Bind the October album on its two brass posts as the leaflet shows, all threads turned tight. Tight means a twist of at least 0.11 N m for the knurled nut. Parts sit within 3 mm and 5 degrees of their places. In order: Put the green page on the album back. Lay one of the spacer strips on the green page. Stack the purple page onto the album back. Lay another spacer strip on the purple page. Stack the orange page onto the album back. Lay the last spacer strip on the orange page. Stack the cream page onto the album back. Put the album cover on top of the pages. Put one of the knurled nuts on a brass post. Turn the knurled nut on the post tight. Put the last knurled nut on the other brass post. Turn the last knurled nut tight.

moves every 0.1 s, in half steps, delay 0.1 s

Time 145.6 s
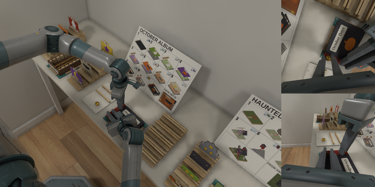C551 R474720395457550576587500550016e496709262 L487722406500600500471500404021e409645440

L498498499500558500500
L498498499502556501500
L498498499502556501500
L498498499502556501500
L498498499500558500500
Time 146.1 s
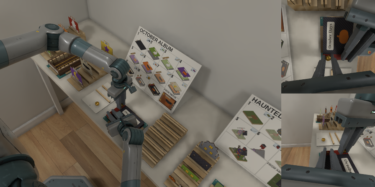C551 R474720395457550576587500550016e496709262 L487722406500600500437500422021e410643441

L498498499500558500500
L498498499500558500500
L498498499500556500500
L498498499500556500500
L498498499500556500500
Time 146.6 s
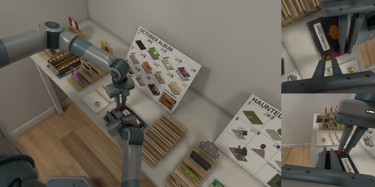C551 R474720395457550576587500550016e496709262 L487722406500600500412500452021e410641441

L498498499500558500500
L498498499500558500500
L498498499500558500500
L498498499500556500500
L498498499500556500500
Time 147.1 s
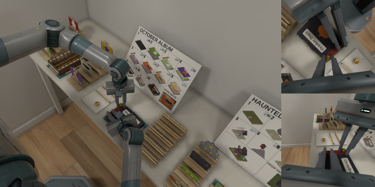C551 R474720395457550576587500550016e496709262 L486722406500600500401500485021e411639442

L498498499500556500500
L498498499500558500500
L498498499500558500500
L498498499502558501500
L498498499502556501500
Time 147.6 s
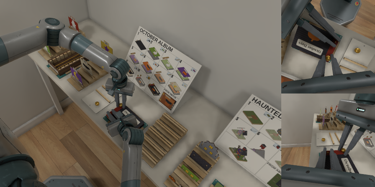C551 R474720395457550576587500550016e496709262 L486722406500600500403500523021e411637442

L498498499502556501500
L498498499500556500500
L498498499500558500500
L498498499500558500500
L498498499500558500500
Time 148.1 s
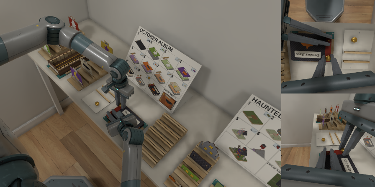C551 R474720395457550576587500550016e496709262 L486722406500600500421500561021e412635442

L498498499500556500500
L498498499502556501500
L498498499502556501500
L498498499502558501500
L498498499499558502500
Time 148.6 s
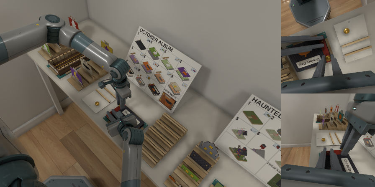C551 R474720395457550576587500550016e496709262 L486722406501600500449500586021e412633442

L498498499499558502500
L498498499500558500500
L500498500500558500500
L500498500500558500500
L500498500502558501500
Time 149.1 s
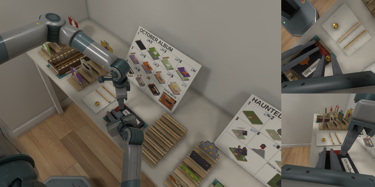C551 R474720395457550576587500550016e496709262 L486722406500600500485500599022e413632442

L498498499502558501500
L498498499502554501500
L498498499500542500500
hold
hold
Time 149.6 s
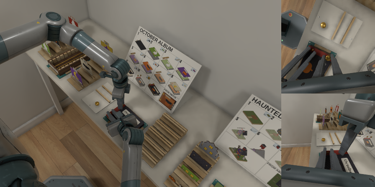C551 R474720395457550576587500550016e496709262 L486722406500600501522500598021e414630442

hold
hold
hold
R501502498 L498498499500500500512
R501498496
R505490491 L498490499
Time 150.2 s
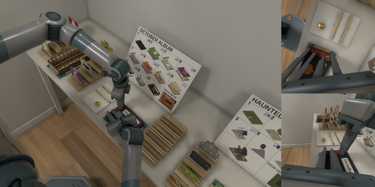C551 R474720395457550576587500550016e496709262 L486722406500600500526500597031e414630442

R509480486 L498480499500498500500
R519466475497500497500 L492470499500484500500e494482506
R529456463493500496500 L483464501500464500500e488476511
R542450449491500495500 L468470502500430500500e472488516
R552448437489500494500 L454480506500398500500e460496520
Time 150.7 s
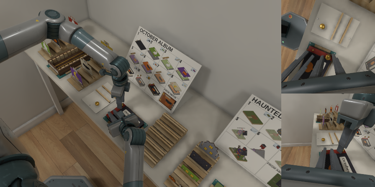C551 R476716392458551575587499549016e499707260 L486719407500600500519500598033e413628443

R559444429487500494500 L444488509500374500500e451506522
R562444426485500493500 L440494510500364500500e444514522
R563442424485500493500 L437496511500358500500
R565442425485500493500 L437498511500358500500
R564442422486498491500 L436504510500356500500
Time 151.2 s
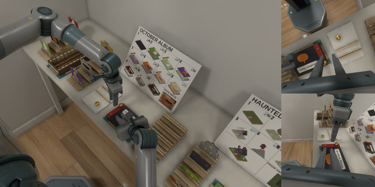C551 R488706379461559570587500549016e511699253 L476716408500600500445500583033e404628447

R564442422486498491500 L437508511500356500500
R564442422485500493500 L437512511500356500500
R563444424487500494500 L436516510500356500500
R559446429487500494500 L438518509500356500500e436534508
R553452435489498494500 L437520511500362500500e439528507
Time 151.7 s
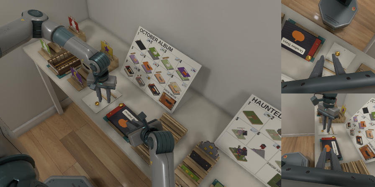C551 R501695364464568564587500549016e524687245 L464718411500600500400500502033e391634450

R542460451491498495500 L448516510500382500500e448526504
R529472463493500496500 L460512506500408500500e461520502
R516482478 L473508504500442500500
hold
L494500500500488500500
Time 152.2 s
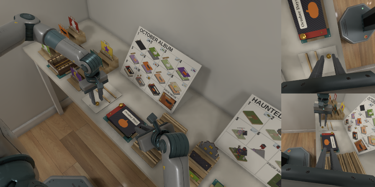C551 R509688354466572560587500549016e530678238 L455721412500600500425500434033e381639451

hold
hold
hold
L498508499
L498518499
L498528499
